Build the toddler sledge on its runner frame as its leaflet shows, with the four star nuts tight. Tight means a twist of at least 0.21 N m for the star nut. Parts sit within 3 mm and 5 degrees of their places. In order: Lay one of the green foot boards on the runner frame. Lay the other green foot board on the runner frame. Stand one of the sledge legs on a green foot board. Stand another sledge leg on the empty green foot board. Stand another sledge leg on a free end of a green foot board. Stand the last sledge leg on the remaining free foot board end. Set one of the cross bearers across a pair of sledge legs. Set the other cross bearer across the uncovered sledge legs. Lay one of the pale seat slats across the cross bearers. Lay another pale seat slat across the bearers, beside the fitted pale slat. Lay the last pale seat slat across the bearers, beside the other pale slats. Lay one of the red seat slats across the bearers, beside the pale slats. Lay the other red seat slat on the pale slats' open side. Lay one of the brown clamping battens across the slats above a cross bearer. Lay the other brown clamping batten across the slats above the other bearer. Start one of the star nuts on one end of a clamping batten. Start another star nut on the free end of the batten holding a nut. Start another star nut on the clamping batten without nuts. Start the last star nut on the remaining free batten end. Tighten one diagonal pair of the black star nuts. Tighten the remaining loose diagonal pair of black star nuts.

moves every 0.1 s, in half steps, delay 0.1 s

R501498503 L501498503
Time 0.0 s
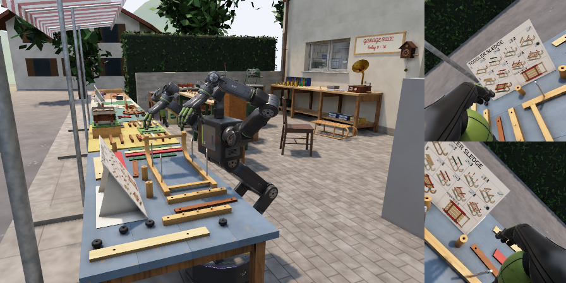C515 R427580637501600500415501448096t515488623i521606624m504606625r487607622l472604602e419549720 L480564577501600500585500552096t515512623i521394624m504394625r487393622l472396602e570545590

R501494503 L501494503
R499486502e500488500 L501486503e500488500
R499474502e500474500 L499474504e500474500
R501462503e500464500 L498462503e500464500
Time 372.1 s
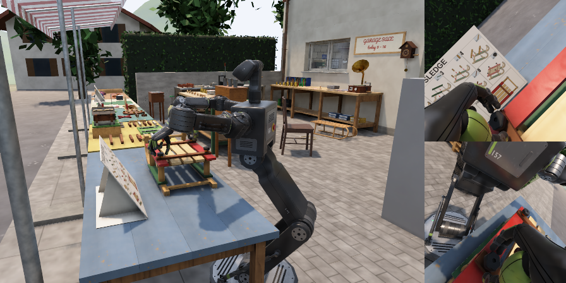C515 R473603667500600500562500422039t515520624i523573625m506574625r490540566l479539559e517559723 L440602588500600500599500515040t515481624i523426625m506426625r490460566l479461560e475547516

R503498502500502500500t500505500i500495500m500496500 Lt500496500m500504500
Rt500504500i500494500m500496500 L503498499500502500500t500497500i500505500m500504500
R504498501500502500500t500499500i500497500m500496500 L503498499500502500500t500497500m500504500
R504498501500502500500i500499500m500496501 L503498499500504500500t500497500i500505500m500504500
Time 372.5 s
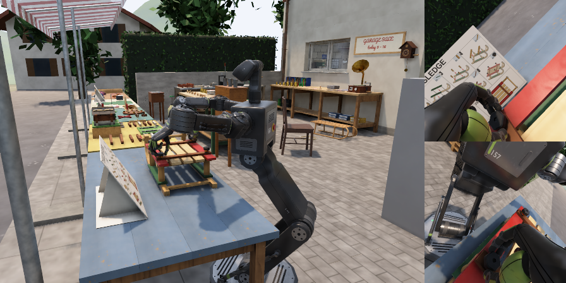C515 R473603667500600500561500421029t515525625i524568626m506569625r490540566l479539559e517559724 L440602588500600500599500514030t515476624i524432625m506431625r490460566l479461560e475548515

R503498502500504500500t500501499i499498499m500501500 Lt500500501i500499500m500499500
Rt501515497i499491498m500495498r500500499l500501499 L503496502500502500500t501489497i499506498m499505498r500500499l500500499
R502500501500514500500t503529491i498485495m500488494r500500497l501501498 L503498502500512500500t502475492i498513496m499512495r500500497l500500497
R502498501500538500500t505538485i497479493m499482492l501501497 L503498502502530501500t503464485i498520493m499518492l501500497
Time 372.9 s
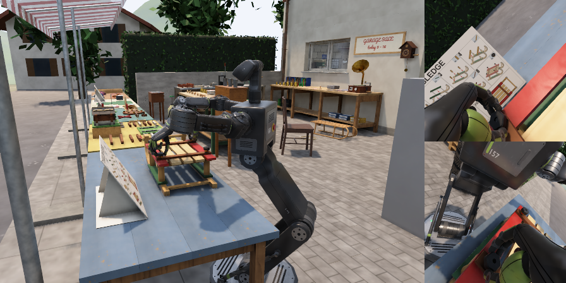C515 R473603667500600500559500419026t515525624i524566626m506567625r490540565l478539559e518560724 L440602588501600500599499511026t516474624i524433625m506432625r490460565l479461559e476548515

R502498501499564502500t505536485m499483493r500500497e543492540 L504496501502550501500t503466486m500517493r500500497
R502498501499586502500r500500497l500500498 L504496501501570503500t503465485i497519493m500518493r500500497l501499497
R502498501499600502500r500500497l500500498 L503498499501582503500
R502498501499606502500t504535485r500500497l500500498e570472546 L502498501502586501500r500500497l500500498
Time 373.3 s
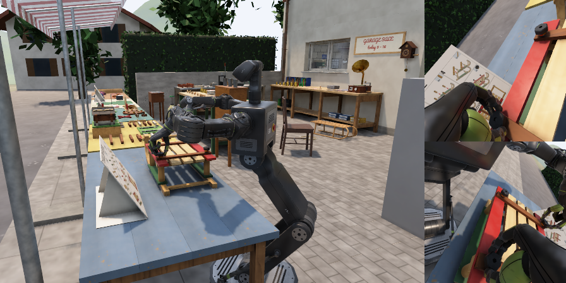C515 R473603667500600500511500401024t515527624i524566625m505567625r490540561l479540556e526558732 L440602588500600500595500469024t516472624i524435625m507433625r490460561l479460555e483555507

R502498501499602502500t503529489i498483494m500486495r500501497l500501498 L502498501500582500500r500500497l500500498
R502498501497590501500t503528490l500501498e547444516 L502498501502572501500
R502498501497582501500t504533486i497481493m500484493r500501498l500501498 L502498501502566501500
R502498501499576502500t505535485i496480493m500483493r500501498l500501498 L502498501501562503500r499499498l500499499
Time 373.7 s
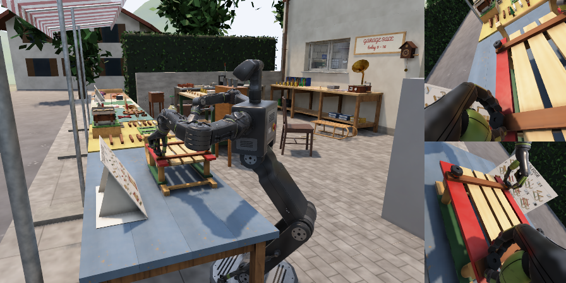C515 R473603667500600500443500418024t514527624i525566625m505567625r490541558l478541553e539550739 L440602588501600500563500423024t516473624i523435625m507433625r491460558l479460553e490561502

R502498501499574502500 L502498501501560503500
R502498501499574502500r499501499e496450481 L500498500502560501500
R501498503500576500500r499501499 L499498502500562500500r500499499l500499499
R501498503498580499500 L499498502499564502500
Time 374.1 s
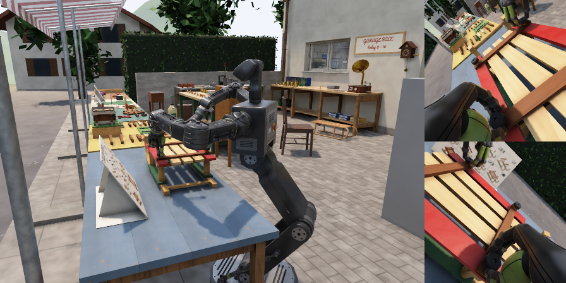C515 R473603666500600500408500460024t514527624i524566625m505567625r490542556l478542551e542539737 L440602588501600500523500403024t516473624i523435625m507433625r490459557l478459552e488560503

R501498503498586499500e455472459 L501498503501570503500
R501498503500594500500 L501496503501578503500t501465485m499517493r500498499e457472536
R501500503500602500500 L499496502499584502500
R501498503499606502500e427472418 L499498502499586502500
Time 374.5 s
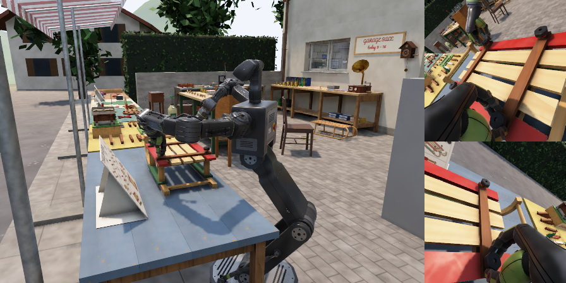C515 R473603666501600500403501524024t514527624i524566626m505567625r490542556l478542551e533532729 L440602588500600500470500405024t517473624i523434625m507434625r490457556l478458551e481556509

R502498504499608502500 L498498503502586501500
R502500504500606500500e438490416 L499496504500586500500
R502500504500606500500 L499496504499586502500
R503498502500606500500 L499496504499588502500e457484565
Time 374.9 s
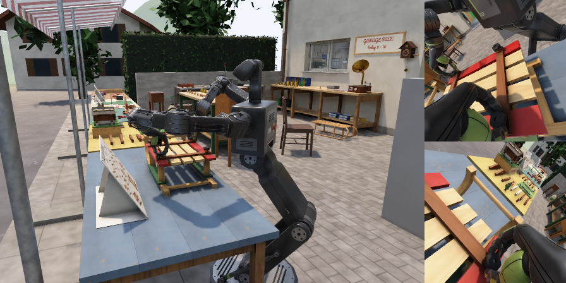C515 R473603666500600500449500586024t514527624i524566625m505567625r490542556l478542551e518529712 L440602588501600500419501441024t517473624i523434625m507433625r490457556l478458551e469551521

R505498503500606500500e465496434 L499496504499588502500t500466485
R505500503500604500500e477482432 L501496506499586502500
R505498503500592500500e484484444 L502496504499576502500
R504498501499554502500 L504496505499546502500
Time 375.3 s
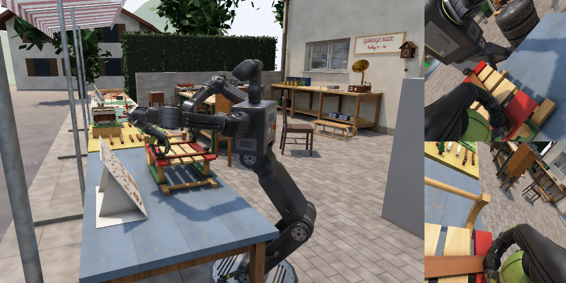C515 R473603667500600501524499597024t514527624i524566626m505567625r490542556l478542551e511527698 L439602588501600501400501500024t517472624i523434625m507433625r490457556l478458551e461549533

hold
Lt499466486m499518492
hold
Rt503524492i498486496m500489496r500501500 Lt498477492i499513496m499512495
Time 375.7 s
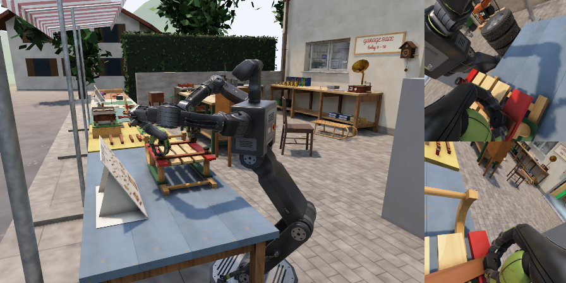C515 R473603667500600501539500592024t514527624i524566626m505567625r490542556l478542551e510527695 L439602588501600501401501513024t517472624i523434625m507433625r490457556l478458551e460548537

R506498502498498499500t501506499i500497499m500497499r500501500 L502496504499498502500t500494498i500503499m500503499
R506500502498496499500t500498500i500501500m500501500r500499500 Lt500501500i500498500m500499500
Rt500497500i499504500m500504500r500499500 L503496502499498502500t500503500i499497500m500497500
R504500501500496500500t500494500i499507500m500507500r500499501l500500501 L503496502499498502500t499507500i499494500m500494500r500501501l500500501
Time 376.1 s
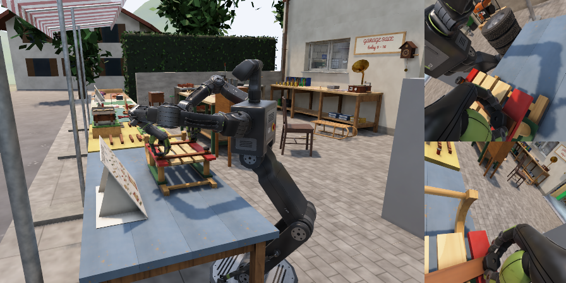C515 R473603667500600500538500593028t515524624i524567626m505568625r490542556l478542551e510527695 L439602588501600501401501512028t518474624i524432625m507431626r490457556l478458551e460548537

Rt500494500i500507500m500507500r500499504l501498503 L503496499t498508500i499493500m500493500r500502504l500500503
R502498501500490500500i500504500m501503500l500499503 L501496498497490501500t498505500i500496500m500497500l500501503
R500498500500466500500t500499500r500499506l501498505 L501498498498468499500t498501501r500502506l501502505
R502498501500442500500l500500503 L503498499500444500500r500500504
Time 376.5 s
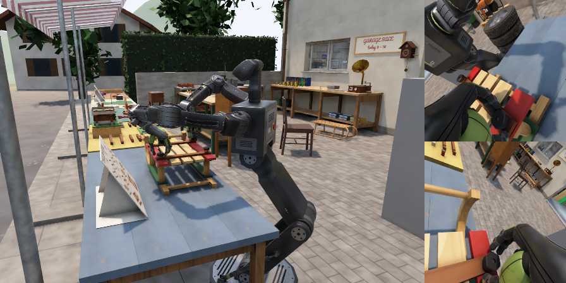C515 R473604667501600500531500595041t515519624i524574626m506574625r490541560l478540554e510527695 L439602588500600500400500506041t516481624i523425625m507425626r490459559l478459554e460548536

R504496501500420500500r500500504l500500503e525480524 L504498498500424500500i500501500r500500504l500500503e526506450
R504496501500406500500r500500502l500500502 L506496499500412500500t500499500r500500502l500500502
R504496501502402501500r500500502 L504496501498406499500r500500502l500500502
R503498502500402500500e541490558 L503496502498404499500r500500502e548514434
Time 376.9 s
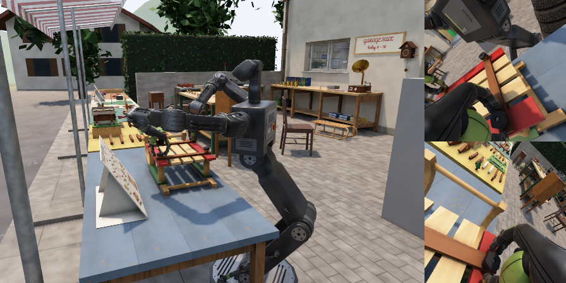C515 R473603667501600500470500596040t515519624i523574626m506574625r490540565l478540558e515523701 L440602588500600500414500450040t515480625i523426625m507426625r490459564l478460558e466550526

R501498503500402500500r500500501l501500501 L503498502500404500500
R501498503500402500500 L503498502500404500500r500501501l501501501
R504500501500400500500e557518581 L504498501500404500500
R504500501500400500500 L504498501500406500500
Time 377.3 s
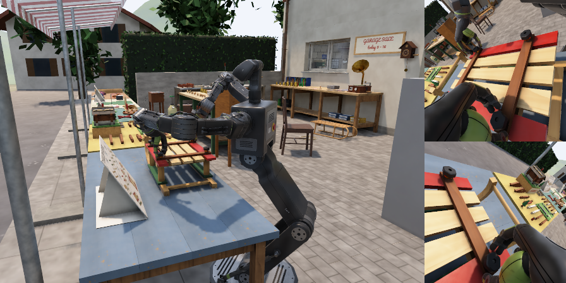C515 R473603667501600500414500551040t515519624i523574626m506574625r490540566l479540559e525523715 L440602588500600499468499405039t515480625i523426625m507426625r490460566l479461560e477554512

R503498502500404500500 L504498501500408500500
R502498504500408500500e557530559 L503498502501410498500
R501498503497418501500e548512536 L503496502501420498500
R499498502497430501500 L503498502500432500500
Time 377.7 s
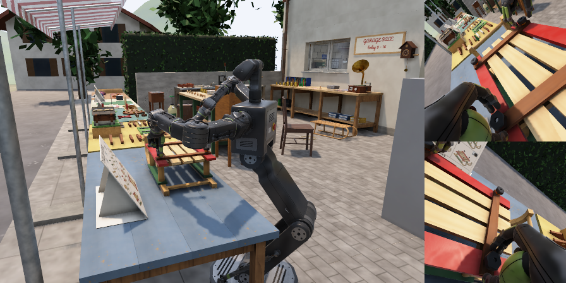C515 R474603667500600501402500482040t515519624i523574626m506574625r490540566l479540559e538528730 L440602588500600500534500406039t515480625i523426625m507426625r490460566l479461560e488560503

R499498502500434500500 L502498501500436500500
R501498503500436500500e509544527 L502498501500436500500
R501498503500436500500e500574533 L503498502500438500500
R503500502500432500500e487596530 L502496504498436499500
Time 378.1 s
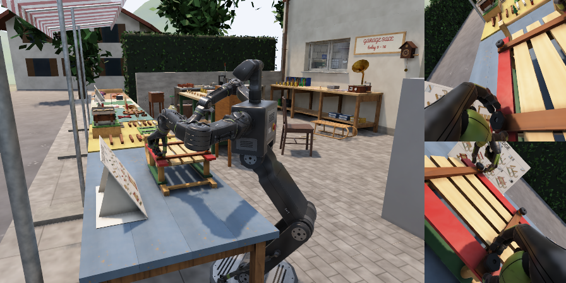C515 R473603666500600501422500438040t515519624i523574626m506574625r490540566l479540559e542533735 L440602588500600500574500433039t515480625i523426625m507426625r490460566l479461560e490561502

R503500502500424500500e475612520 L502498504498428499500
R502498504500418500500e463598502 L503498502498420499500e456458534
R503500502500440500500 L502498501500442500500
R503498499499474502500
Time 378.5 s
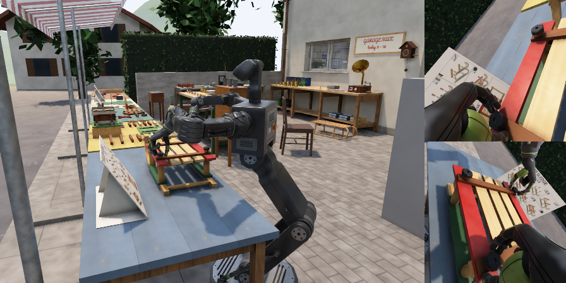C515 R473603667500600500466500406040t515519624i523574626m506574625r490540566l479540559e537555739 L440602589500600500598500479039t515480625i523426625m507426625r490460566l479461560e483556507

R504496498500494500500 L506498499500496500500
hold
hold
hold
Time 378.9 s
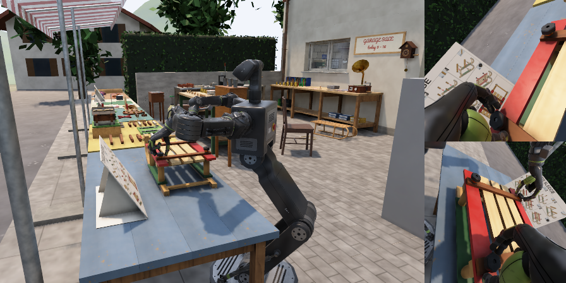C515 R473603667500600500471500404040t515519624i523574626m506574625r490540566l479540559e536557738 L440602588499600500599501484039t515480625i523426625m507426625r490460566l479461560e481554508

hold
R502500501
R502500501
hold
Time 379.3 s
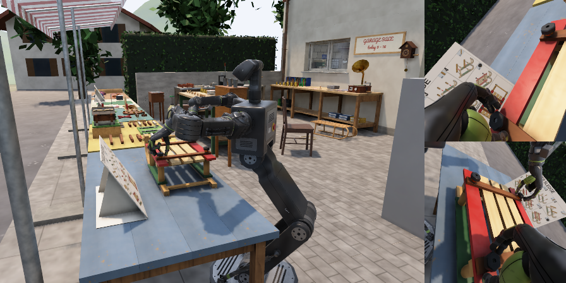C515 R473603667500600500471500404040t515519624i523574626m506574625r490540566l479540559e535557738 L440602589500600500599500484039t515480625i523426625m507426625r490460566l479461560e481554508

hold
Rt500504500i500495500m500497500 L503498499t500496500i500503500m499504500
R503498502500502500500t500505500i500494500m500495500 L502498497500502500500t500494500i500505500m499505500
Ri500494500 Lm500505500
R504498501500504500500t500504500i500494500m500495500 L503496499500502500500t500495500i500505500m500505500
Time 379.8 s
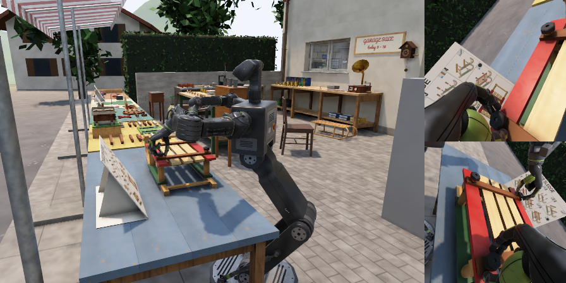C515 R473603667501600500470500405032t515523624i524569626m506570625r490540566l479540559e536557738 L440602588500600500598500483031t515476625i523430625m506430625r490460566l479461560e482554508

Rt500504500i500498499m500495500 L503496502500502500500t499500500i500505500m500505500
R502498501501502503500t500501500m500498500 L503498502500504500500t500498500i500501500m500501500
R502498501499502502500t502513497i499491498m500495498r500500499l500500499 L503498502t501484496i499506498m500507497r500500499l500499499
R503498502500506500500t503527491i498484496m499489495r500500497l500500497 L503498502500506500500t503470489i499512496m500513494r500500497l500500497
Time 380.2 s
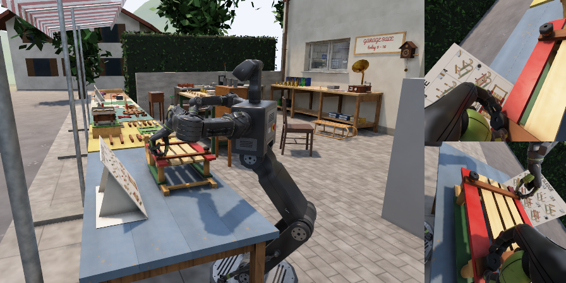C515 R473603667500600500468500405029t515524625i524568625m506568626r490540566l479540559e536556738 L440602588500600500598500481029t515476625i524432626m506432626r490460566l479461560e482554508

R503498502500526500500t503532488i498482495m499486494 L503498502500522500500t504462483i498518494m499518492
R502498501500546500500m499486494r500500497 L503496502500542500500r500500497l501500497
R502496501499564502500t504532488i497482494m500484494r500500497l501501498e526452505 L502496501502556501500t503466486r500500497l501499497
R501498503499572502500i497482494l501501498 L502496501502564501500t501475491i498513496m500514494r500500497
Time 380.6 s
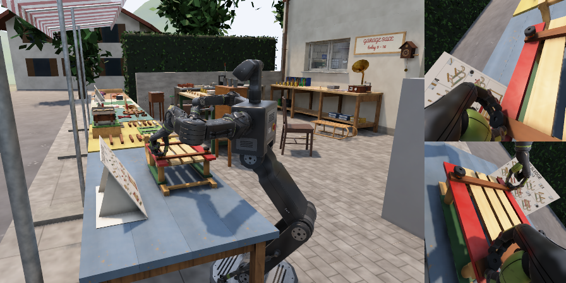C515 R473603667501600500447500415025t514527624i524565625m506567625r490540562l479540556e538554740 L440602588500600500592499460024t516472624i524433625m505433625r490460562l479461556e485557505

R502498501500574500500t505534486i497481493m500483493r500500497l501501498 L502496501501568503500t501474491r500500497l500500498
R502498504500576500500t505536485i497480493m499482492l500500498e500450486 L502498501501568503500t501472490i498514496m501515494r500500497l500500498
R502498504500576500500r500501497l500500498 L502498501502568501500t502467486i498516495m500517493l500500498
R503498502500582500500t506536485l500500498 L502498501500572500500t501470488i498514496m500515494r500499498l500499498
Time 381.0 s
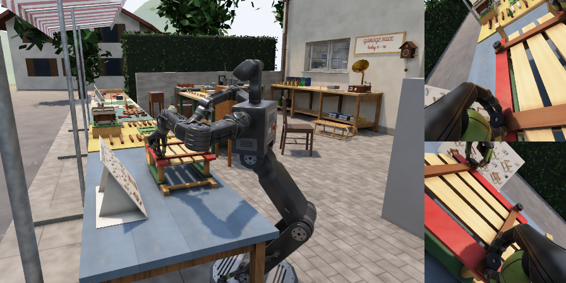C515 R473603667500600500410500456024t514527624i525565625m506567625r490540559l479541553e541543739 L440602588500600500562500421025t516473624i524433625m506433625r491460559l479460553e490561502

R503498502500588500500 L502496501499578502500t501470489
R503498502499594502500r500501498l500501499e442468450 L501496503501584503500t502467486i497516495m500517493l500499499e471476519
R503498502499596502500 L501498503501586503500t502463484i497518494m500519492r499499499l500499499
R503498502500596500500e430472428 L501496503501588503500m499518492
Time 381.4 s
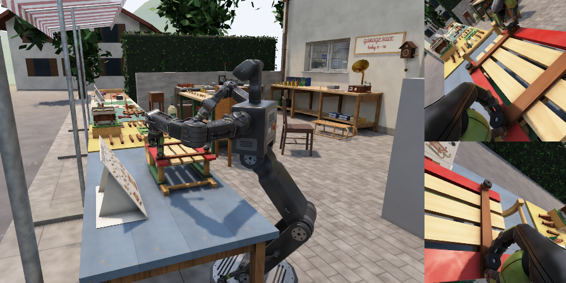C515 R473603667500600500402500520024t514527624i525565626m506567625r490541557l478541552e533537731 L440602588500600500508500400025t516473624i524433625m506433625r491459557l479459552e486559504

R502498504500596500500r499502499l500500499 L501496503502588501500r499499499l500499499
R503498502500596500500e438486423 L501496503502588501500r500498499
R503498502500598500500 L499496504499588502500
R503498502500596500500e453500433 L501496506499588502500e446476565
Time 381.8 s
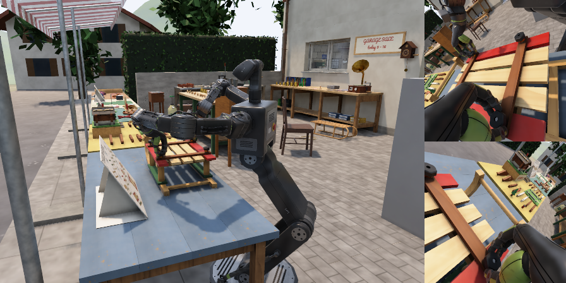C515 R473603667500600500439500579024t515527624i525565626m506566625r490543556l478542551e519533716 L440602588500600501446501416024t517472624i524433625m505433625r490458556l478458551e476553513

R503498502500592500500e466484432 L501496506499586502500
R503498502500564500500 L502496504499558502500
R504498501500526500500 L503496502499524502500
R506498502 Lt498464484i498520493
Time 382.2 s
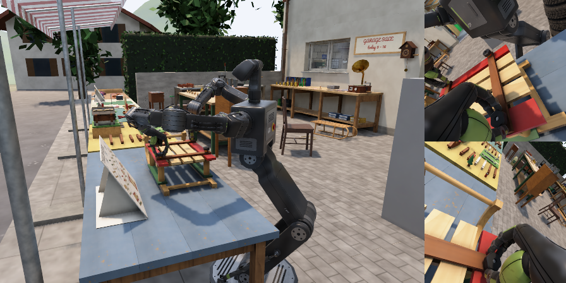C515 R473604667500600500490500600024t514527624i525565625m506566625r490543556l478542551e512531704 L439602588500600501413501451024t519472624i524433625m505434625r490457556l478458551e466550525

hold
Rt505531488i497483494m499485494 Lt498469488i498517495m500514494
Rt502514497i498493498m500494498 Lt499486496i498507498m500506498
R503498502t500499500i500501500m500501500 Lt501501500i499499500m500499500
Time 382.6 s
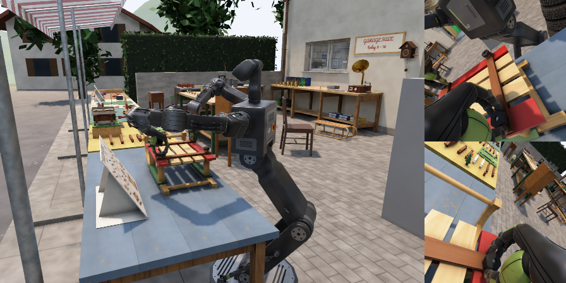C515 R473604667500600500491500600024t515526624i525565626m506566625r490543556l478542551e512531704 L439602588500600501412500452024t518472624i525433625m505434625r490457556l478458551e466550525

R503498502499496502500t500497500i500503500m501503500 L503496502500498500500t501503500i499497500m500497500
Rt500496500i500504500m500505500 Lt500504500i499495500m500496500
R503498502500496500500t500493500i499508500m500508500r500498504l500499503 L504496501497496501500t498507500i499493500m500493500r500501504l500501503
R502498501500494500500m500505500r500499503 L504498501497494501500t496506500i500495500m501495500
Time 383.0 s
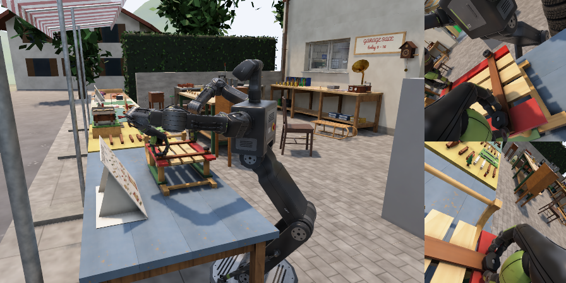C515 R473604667500600500489500599033t515522624i525569626m506571625r490543556l478542551e512531704 L439602588500600501413501451033t519477625i524428625m505430625r490457556l478458551e466550525

R503498499500476500500t500498500i499504500m500502500r500498507l501498506 L503498499500476500500t497503500i500499500r500502507l501502506
R503498499500450500500r500500504l501499503e519488522 L503498499500450500500t498500500l500501503
R503498499500422500500i500499500r500500504 L504498498498422499500m501500500r500499503l500500503
R504498501500402500500r500500502l500500502 L506498499498402499500r500500502l500500502
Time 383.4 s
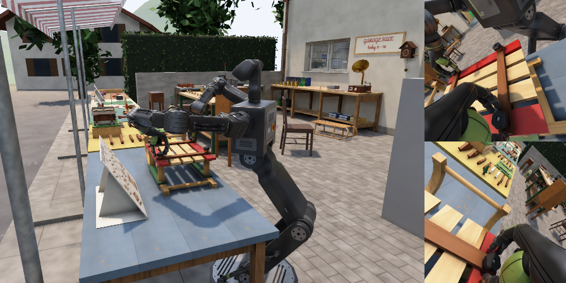C515 R473604667500600500463500593041t515519624i524575626m506574625r490541562l478539556e514530706 L439602588500600500429500430040t516481625i524426625m506426625r490459563l478460556e469551521

R503498502500394500500t500501500r500500502e556504575 L506496502500394500500r500500502
R502496504500394500500r500500502 L505496503500392500500r500501502
R503498502500400500500l501500502 L503498502500398500500l500500501
R503498502499406502500r500499501e566526567 L503498502501406498500
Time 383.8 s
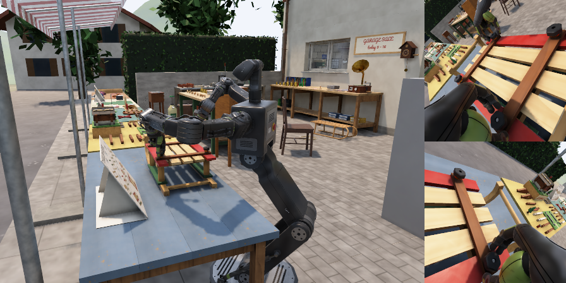C515 R473603667501600500409501541039t515520624i524574626m506574625r490541565l478539558e525530722 L440602588500600499499499400040t516480625i523426625m506426625r490459565l478460558e482557507

R502498501499410502500 L503498502501412498500
R501498503500416500500r500499501e554516542 L503498502500416500500
R501500503500420500500 L503496502500418500500l501501501
R501498503497424501500e531514523 L502496501500422500500
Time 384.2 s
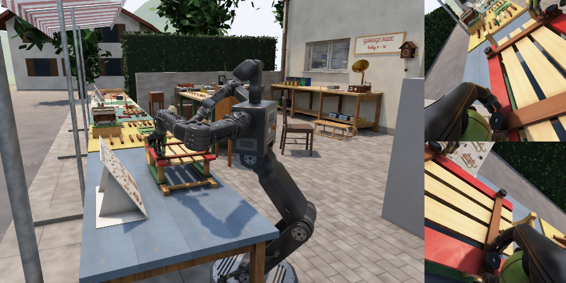C515 R473603667500600501403501477039t515520624i524574626m506574625r490540566l479539559e538535734 L440602589500600500559500420040t516480625i523426625m506426625r490459566l478460559e490561502

R501498503497428501500 L502498501498426499500
R501496503499430502500e504546519 L502498501498428499500
R502498501500448500500 L501498503500448500500
R502498501500476500500e496528507 L502498504500476500500
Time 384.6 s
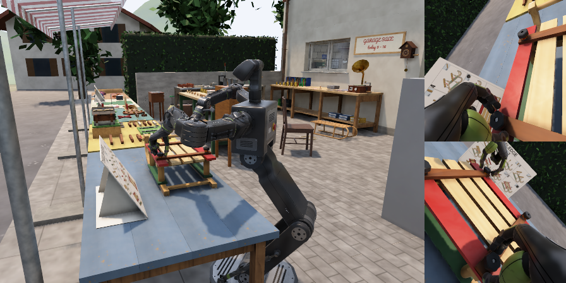C515 R473603667500600500428500431039t515520624i524574626m506574625r490540566l479539560e542541738 L440602588500600500592500461040t516480625i523426625m506426625r490460566l479461560e486558504

R503498499 L504498501500494500500
L504496498
hold
hold
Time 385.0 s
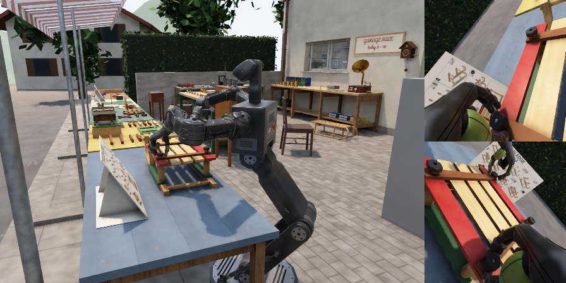C515 R473603667500600500432500427039t515520624i524574626m506574625r490540566l479539560e541545739 L440602589500600500594500466040t516480625i523426625m506426625r490460566l479461560e484557506

Rt500505500i500494500m500495500 L502500501t499494500i500505500m500505500
R502500501500502500500 L503500499500502500500
R503498499500504500500t500505500i500493500m500495500 Li500505500m500505500
Rt500504500i500493500m500495500 L503498499500504500500t500498500i500505500m500505500
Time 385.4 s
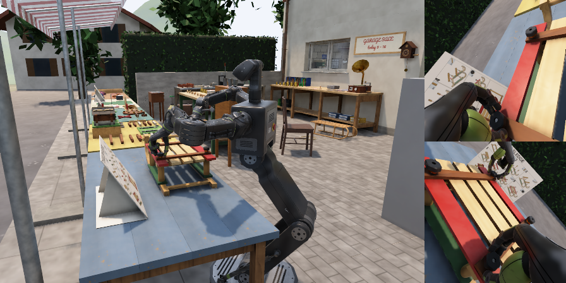C515 R473604667500600500431500428031t515524624i524569626m506570625r490540566l479539560e541544739 L440602588500600500594500466031t515476625i523430625m506431625r490460566l479461560e485558505

R504498501500502500500t500499500i500498499m500495500 Lt500501500i500505500m500502500
R503498502500502500500m500495500 L502498501500502500500i500506500m500500499
R503498502500504500500t501509498i499493498m500497499r500500499 L504498501500502500500t501485496i499506498m500507497r500500499l500500499
R503498502500504500500t503524494i498485497m500491496r500500497l500500498 L504498501500506500500t502471491i498511496m499513495r500500497l500500497
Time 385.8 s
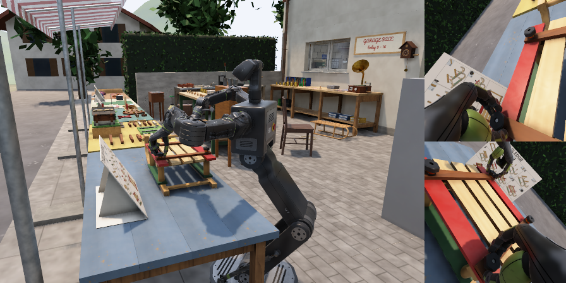C515 R473603667500600500429500429029t514523625i524567625m506566626r490540566l479539560e541544739 L440602588500600500593500464029t515477625i524434626m506432625r490460566l479461560e485558505

R504498501500512500500t504536487i497479494m499484493 L504498501500518500500t502471490i498512495l501500497
R504498501499518502500t505537485i497478493m499483492r500500497l501500497 L503498502500528500500t501473491i498513496m499513496r500500497
R504498501499514502500t506537484i496477491m499482491r500500497 L502496501499522502500t501472490i498514496m500514495r500500497l501499498
R503498502500506500500t507537484i496478492m500482492l501501498 Lt501474491i499513496m500513495l500500498
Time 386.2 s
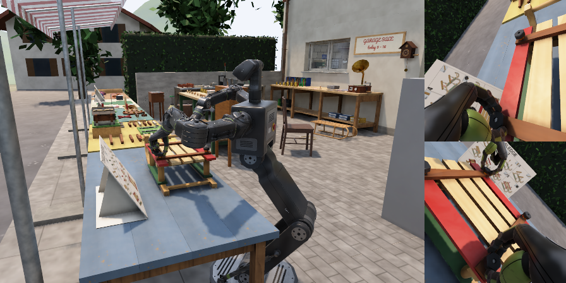C515 R473603667500600500423500436024t513527624i526565626m506566625r490540563l479539557e542543739 L440602589500600500587500451025t516473624i523434625m505433625r490460562l479461556e487559504

Rr500500497l500500498 Lr500500497l500500498
Rl500500498 Lr500500497l500500498
R503498499500504500500r500501497l500500498 L503498499500504500500t501468488i497515495m500515494l500499498
R504498501500530500500 L503498499500530500500t502465486i497516495m500517493r500499498l500499498
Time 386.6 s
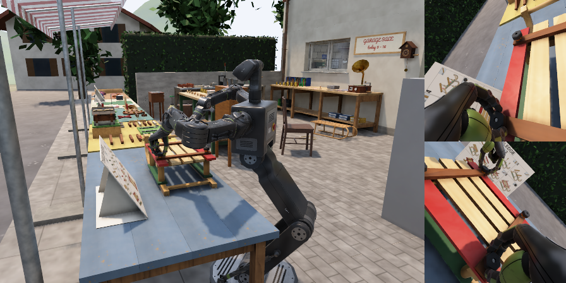C515 R473603667500600500422500437023t513527624i526565626m507566625r490540560l479540554e542542739 L440602588500600500586500450024t516473624i524435625m506434625r490460559l479460554e487560504

R504500501500558500500t507537484i494478491r500501498l500501498 L502498501502560501500t501467487l500499498
R504500501500576500500e479480481 L503498499502578501500t502465486r499499498
R503500499500586500500i495477491r500501498l500501498 L503498499502586501500t502464484i497517494l500499499
R502500501500590500500 L502498501502590501500m499518492r499499499
